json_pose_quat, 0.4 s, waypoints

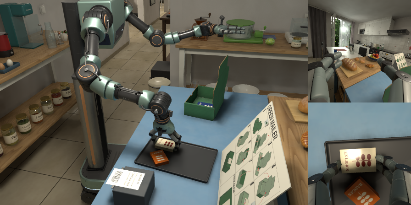R 419 -565 25, 7 23 -97, 95 -31 0, 80, tips 0 -52 145, 12 45 147, -12 45 147. L 788 74 347, 68 -72 10, -73 -68 8, 85, tips 0 52 146, 12 -50 147, -12 -51 147. Base. Camera 475 -1480 734, -10 87 -48, 100 10 -3
{"right": {"position": [0.419, -0.565, 0.025], "rotation": [0.072, -0.802, -0.585, -0.098], "gripper": 0.080, "thumb": [0.000, -0.052, 0.145], "index": [0.012, 0.045, 0.147], "middle": [-0.012, 0.045, 0.147]}, "left": {"position": [0.788, 0.074, 0.347], "rotation": [0.322, 0.628, -0.239, 0.667], "gripper": 0.085, "thumb": [0.000, 0.052, 0.146], "index": [0.012, -0.050, 0.147], "middle": [-0.012, -0.051, 0.147]}, "base": [0.000, 0.000, 0.000]}

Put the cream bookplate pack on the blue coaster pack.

{"right": {"position": [0.419, -0.565, 0.065], "rotation": [0.073, -0.802, -0.585, -0.098], "gripper": 0.065, "thumb": [0.000, -0.042, 0.145], "index": [0.012, 0.036, 0.146], "middle": [-0.012, 0.038, 0.146]}, "left": {"gripper": 0.086, "index": [0.012, -0.051, 0.147]}}
